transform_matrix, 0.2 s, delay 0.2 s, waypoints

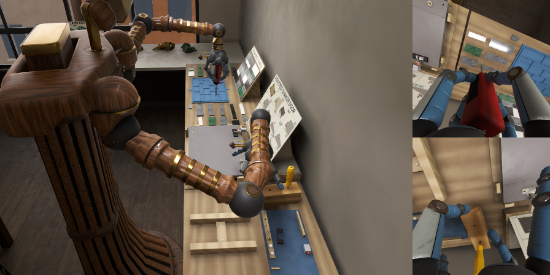R 621 -98 147, 2 0 -100, 90 44 1, 61, tips 0 -47 178, 146 0 157, 0 34 165, -146 0 158. L 618 643 281, -2 0 -100, -83 56 2, 35, tips 0 29 176, 27 -2 176, -1 -25 176, -27 1 176. Base. Camera 181 -1121 1097, 17 80 -57, 98 -21 -1
right matrix: -0.435 0.900 0.017 0.621 0.900 0.435 -0.002 -0.098 -0.009 0.015 -1.000 0.147; gripper: 0.061; thumb: 0.000 -0.047 0.178; index: 0.146 0.000 0.157; middle: 0.000 0.034 0.165; ring: -0.146 0.000 0.158
left matrix: -0.564 -0.825 -0.020 0.618 -0.825 0.564 0.003 0.643 0.009 0.019 -1.000 0.281; gripper: 0.035; thumb: 0.000 0.029 0.176; index: 0.027 -0.002 0.176; middle: -0.001 -0.025 0.176; ring: -0.027 0.001 0.176
base: 0.000 0.000 0.000

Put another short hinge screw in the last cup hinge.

right matrix: -0.412 0.911 0.009 0.622 0.911 0.412 0.002 -0.126 -0.002 0.008 -1.000 0.140; gripper: 0.030; thumb: 0.000 -0.028 0.163; middle: 0.000 0.021 0.163; ring: -0.145 0.000 0.158
left matrix: -0.564 -0.825 -0.020 0.618 -0.826 0.564 0.003 0.643 0.009 0.019 -1.000 0.282; gripper: 0.020; thumb: -0.001 0.009 0.164; index: -0.003 -0.005 0.158; middle: -0.001 0.010 0.151; ring: 0.008 -0.003 0.152
base: 0.000 0.000 0.001
